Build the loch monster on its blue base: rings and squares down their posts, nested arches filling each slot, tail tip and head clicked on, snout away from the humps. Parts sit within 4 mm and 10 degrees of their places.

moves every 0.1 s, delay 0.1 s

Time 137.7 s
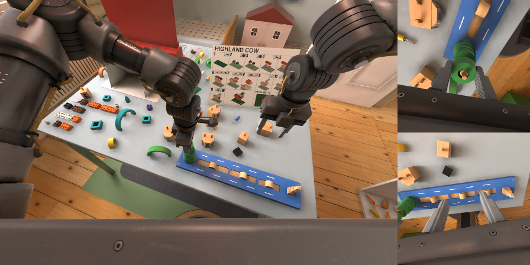C555 R552599317500600500597500475058e609508305 L485624318500600500483500401040e433524325 E500555

L500512500
hold
hold
hold
L499497500
L499494500
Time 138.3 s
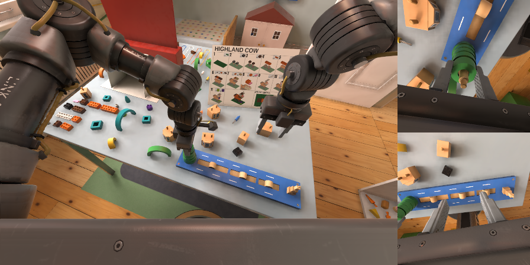C555 R552599317500600500597500475058e609508305 L485629318499600500483500401038e434528327 E500555

L499493500
hold
hold
hold
L499504500501500506500
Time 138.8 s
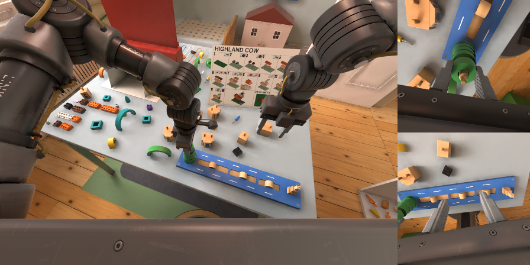C555 R552599317500600500597500475058e609508305 L485627318500600500483500401038e433527326 E500555

L499508500501500510500
L499507500501500509500
hold
hold
hold
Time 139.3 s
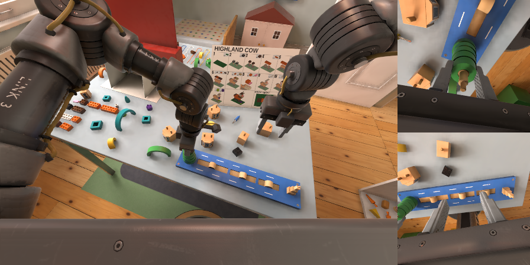C555 R552599317499600500597500475058e608508305 L485629318489599501483499401038e441527326 E500555

hold
L500500499500500501527
hold
L500500500
hold
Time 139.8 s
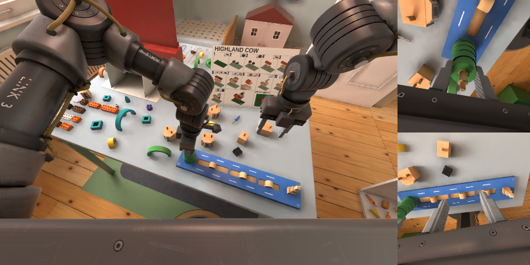C555 R552599317500600500597500475058e609508305 L485629318489599501484499401039e442527326 E500555

hold
hold
L499491500
L498475500
L486465505500495499500
